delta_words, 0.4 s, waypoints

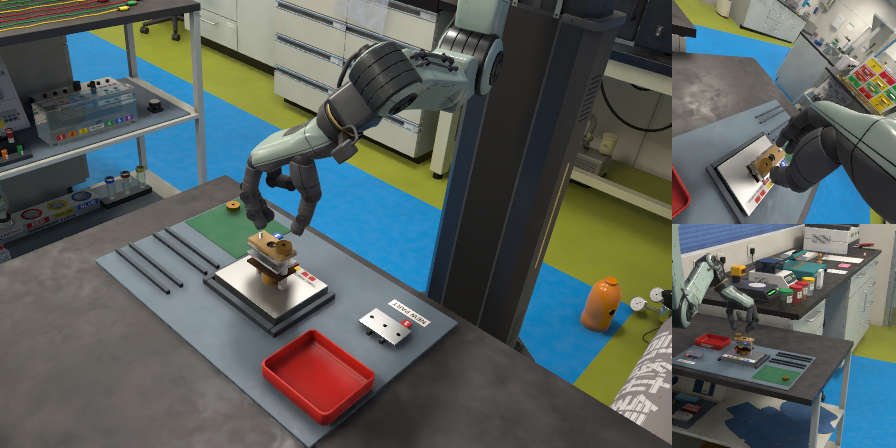R -42 499 748, 0 100 0, -93 0 36, 32, tips 20 30 149, 31 82 150, 8 81 150, -13 48 80. Base. Camera 641, 4 56 83, 100 -8 0

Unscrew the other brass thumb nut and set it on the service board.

R right 7 down 22 near 14 cw 6t500500500i499500500m500500500r500500500 B500500500
